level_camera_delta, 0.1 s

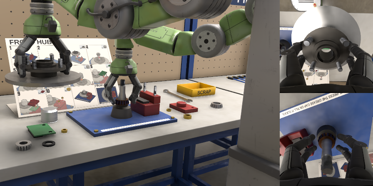R -49 289 1079, 0 100 0, -95 0 -31, 58, tips 18 -37 147, 18 37 147, -18 37 146, -18 -37 147. L -258 155 848, 0 100 0, -84 0 -54, 102, tips 19 60 147, 18 -58 147, -18 -57 147, -18 57 147. Base. Camera 364, 1 24 97, 100 -5 0

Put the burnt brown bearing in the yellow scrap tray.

R501499500500500500481t500511500i500489500m500489500r500511500 L501489500500500500485t499451495i500570481m500570481r500430481 B500500500
